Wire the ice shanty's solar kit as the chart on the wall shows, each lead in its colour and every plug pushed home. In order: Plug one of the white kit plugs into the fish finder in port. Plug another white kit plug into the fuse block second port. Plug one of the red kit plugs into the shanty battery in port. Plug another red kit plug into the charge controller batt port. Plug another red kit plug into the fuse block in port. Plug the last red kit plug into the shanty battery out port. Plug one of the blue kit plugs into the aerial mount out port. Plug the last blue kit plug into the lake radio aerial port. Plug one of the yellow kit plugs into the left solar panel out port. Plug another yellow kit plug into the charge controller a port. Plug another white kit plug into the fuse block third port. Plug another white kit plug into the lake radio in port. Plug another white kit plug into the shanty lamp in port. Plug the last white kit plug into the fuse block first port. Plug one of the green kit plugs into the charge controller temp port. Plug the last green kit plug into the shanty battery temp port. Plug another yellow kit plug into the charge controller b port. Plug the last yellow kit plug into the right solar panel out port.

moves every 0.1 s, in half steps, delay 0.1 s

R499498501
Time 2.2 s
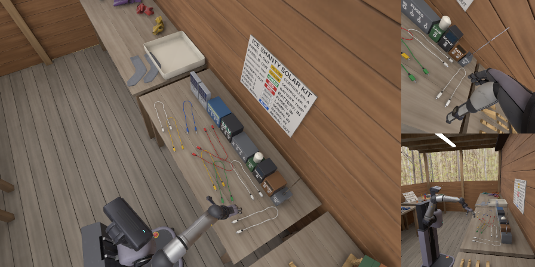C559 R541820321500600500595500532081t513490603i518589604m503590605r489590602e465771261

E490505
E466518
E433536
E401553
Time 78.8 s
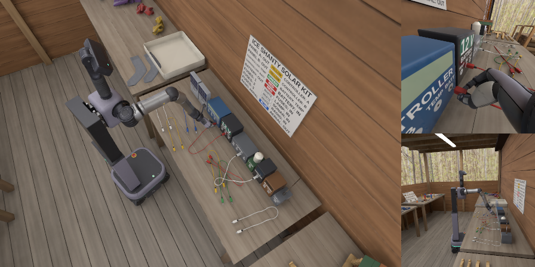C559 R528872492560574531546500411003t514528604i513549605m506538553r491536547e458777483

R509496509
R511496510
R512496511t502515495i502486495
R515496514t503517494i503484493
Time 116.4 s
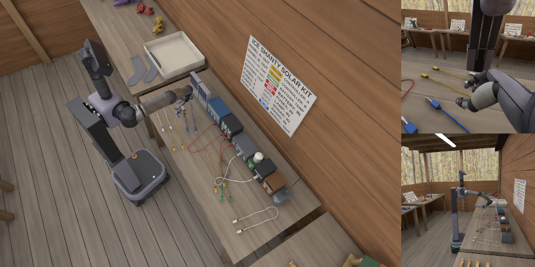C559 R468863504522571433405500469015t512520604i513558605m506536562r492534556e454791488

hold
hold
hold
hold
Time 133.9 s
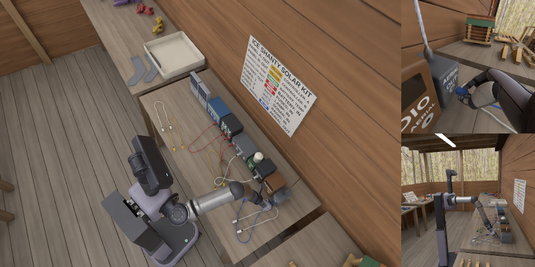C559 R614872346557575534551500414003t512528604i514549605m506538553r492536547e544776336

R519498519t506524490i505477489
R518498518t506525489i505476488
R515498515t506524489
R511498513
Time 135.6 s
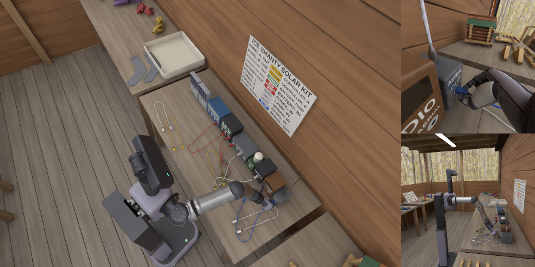C559 R615872347557575534551500414006t512527604i513552606m506538553r492536547e544777336

Ri500503499
Rt500498500m500499502r500499502
Rt501498501i500502500m500500504r500499504
Rm500500506r500499504
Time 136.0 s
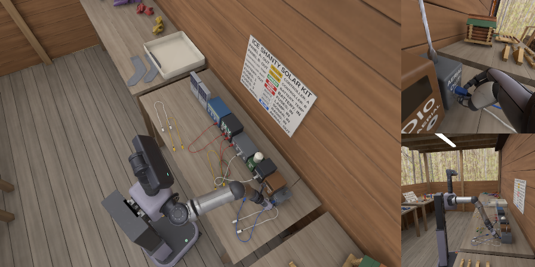C559 R615872347557575534551500414009t512524604i513555605m506537554r492535548e544777336

Rt501498500m500500505r500499505
Rt500499500m499501503r500499504
Rm499500502r500499504
Rm500500502
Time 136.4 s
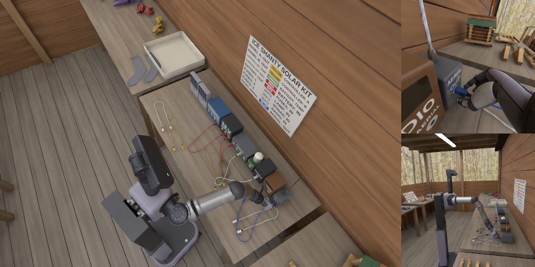C559 R615872347557575534551500414012t513522604i513557605m505538559r492534554e544777336

R496494500t500498500i500502500
R485476494m500500502
R471456487498498499500
R442444481498496499500
R413446477500492500500
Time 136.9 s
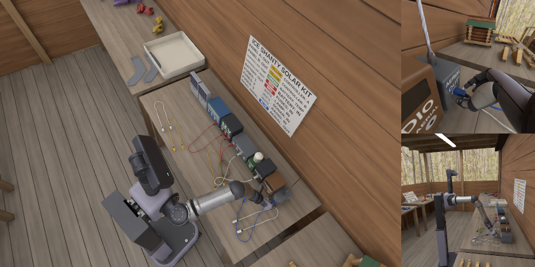C559 R613870346557575534551500414015t512520604i513558605m505537562r492533556e544773335

R383462477501484498500
R362480479501472498500
R349496482502456496500
R346506484504444497500
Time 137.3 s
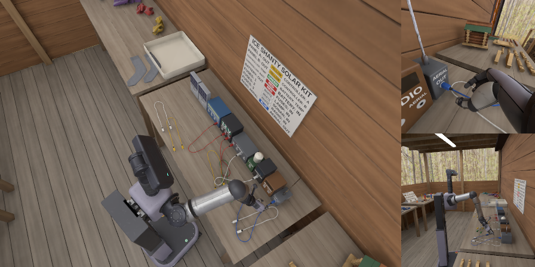C559 R594863342554575539560499420015t512520604i513559605m505537562r492533556e542760331

R353518488506436497500
R371528495507436499500
R411542510507450499500
R453546525504466500500
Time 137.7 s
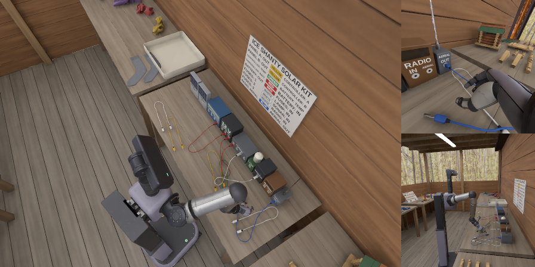C559 R572866341539573556583499444015t512520604i513559605m505537562r492533556e544765328

R482538526
hold
hold
hold
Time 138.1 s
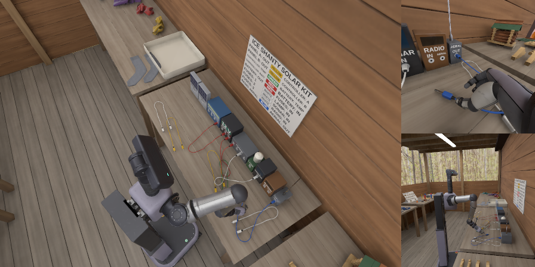C559 R568872344533572561588500453015t512520604i513559605m505537562r492533556e545770330

hold
hold
hold
R506510514
R515522528
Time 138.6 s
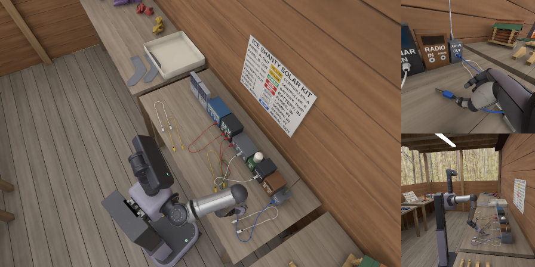C559 R568872344533572561588500453015t512520604i513559605m505537562r492533556e545770330

R520534540500498500500
R521540545e496540525
R517542536e496540525
R511538526t500504500i500496500
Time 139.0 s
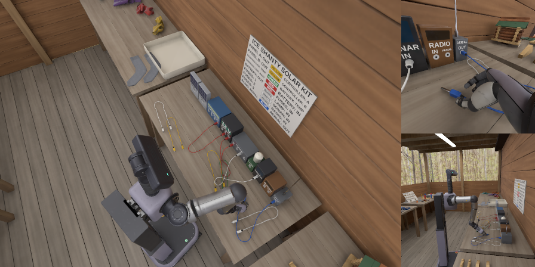C559 R572877350532572562589500454015t512520604i513559605m505537562r492533556e545774332

R505526516t500505500i500495500
Rt500505500i500495500
Rt500504500i500495500
R499500502t500504500i500495500
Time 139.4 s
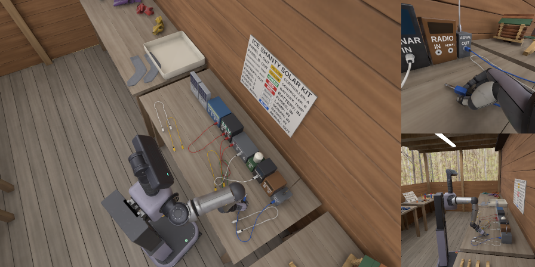C559 R573882353532572562589500454008t513525604i513554606m505537562r492533556e544779335

Ri500494500
Rt499504500i500494500
Rt500505499i501494498
Rt501516494i503484493m500499498r500500498
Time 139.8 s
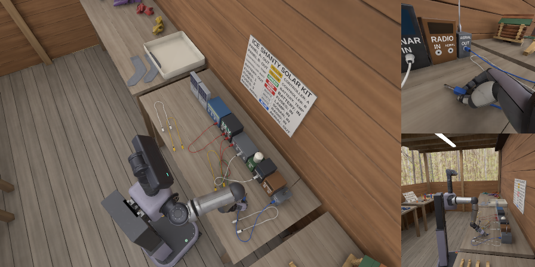C559 R573881353532572562589500454005t513526605i513550606m505537562r492533556e544779335

Rt502526488i505476487m500500497
R499494502t502528487i505475487r500500497
R500468500501502498500t501520492i503482492m500500497
R504436500501508498500t501511496i502489496r500500498
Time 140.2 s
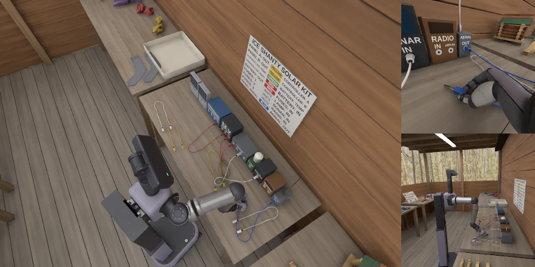C559 R573881353532572562589500454002t513528604i514548605m505537559r492534553e544779335

R528408499501532498500m500500497r500500498
R553404498500560500500t503511496r500500498
R583444501500580500500t504514496i501488495m500500498r500500498
R600496508500586500500t503517494i502485493m500500498r500500498
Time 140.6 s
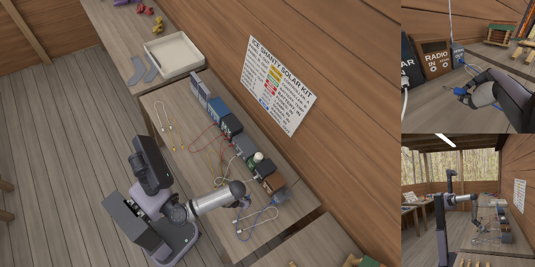C559 R581867352547572551574499433003t513527604i514549605m505537556r492534550e542766334

R601526524502566501500t503519493i503482492m500500498r500500498
R589532533502542501500t503521491i504480490m500500498r500501498
R558520528t504524490i505478489m500501498
R529508518t504526488i505475487
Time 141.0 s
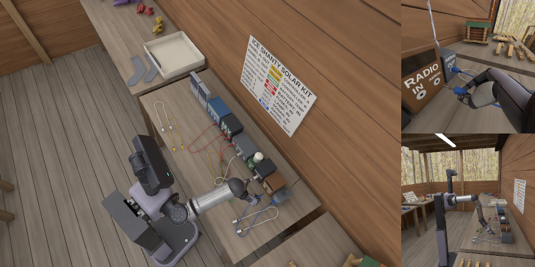C559 R596872355560572536551500414002t513528604i513549605m505537553r492534548e542773338

R510500507500504500500t503523490i504478489r500501499
R501498503t502515495i502486495
Rt502511496i501489496r500501499
Rr500501499
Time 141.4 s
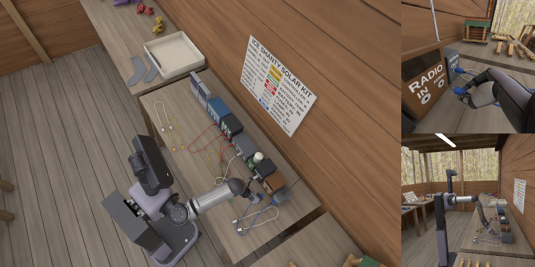C559 R598872356560572535550500413003t513528604i513549605m505538553r492535547e542774339

hold
hold
hold
R502498501500502500500
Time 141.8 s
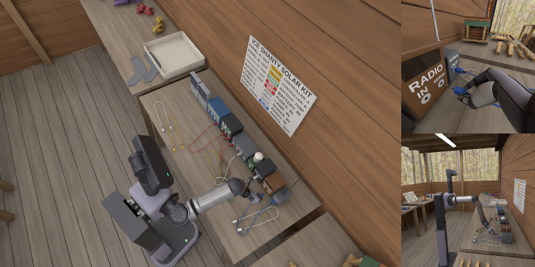C559 R598872356560572535550500413003t514528604i513549605m505538553r492536546e542774339

R504498500499504502500
R506498501
R505498503
R507498504
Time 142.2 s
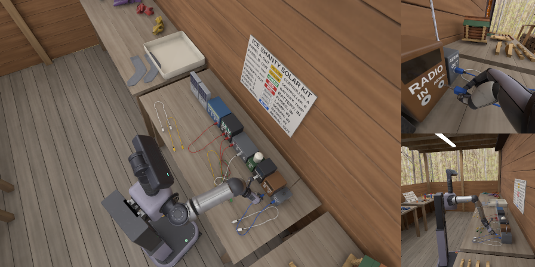C559 R599872356560572534548500412003t514528604i513549605m505538553r492536546e542774339

R508498506
R508498506
R508498506
R506498505
